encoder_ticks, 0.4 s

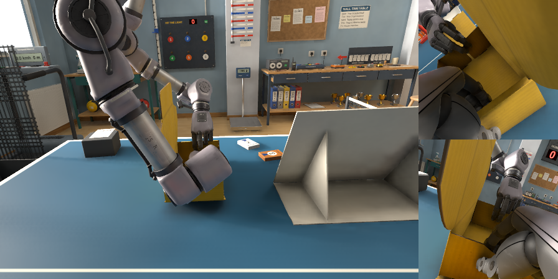R joints -33 10 59 -92 69 51, 31 -120 53, -20 45 -87, 34 86 37, 6, tips 18 43 124, 21 56 123, 5 71 125, -11 40 66, -27 38 60. L joints -31 3 84 -141 66 57, 104 105 50, 2 5 -100, 24 97 6, 21, tips 15 -32 123, 22 -67 125, 5 -67 125, -11 -41 61, -27 -38 57. Torso joints 679. Base. Camera -50 -731 401, 21 91 -35, 97 -24 -4
1673,2159,2723,999,2830,2623,6,18,43,124,21,56,123,5,71,125,-11,40,66,-27,38,60,1693,2080,3006,445,2804,2695,21,15,-32,123,22,-67,125,5,-67,125,-11,-41,61,-27,-38,57,679,0,0,2048

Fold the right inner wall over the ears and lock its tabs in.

1672,2158,2725,998,2830,2623,0,21,56,118,20,44,118,5,71,125,-11,40,66,-27,38,60,1692,2081,3007,447,2804,2694,15,15,-34,123,22,-64,125,5,-64,125,-11,-41,63,-27,-38,57,679,0,0,2048
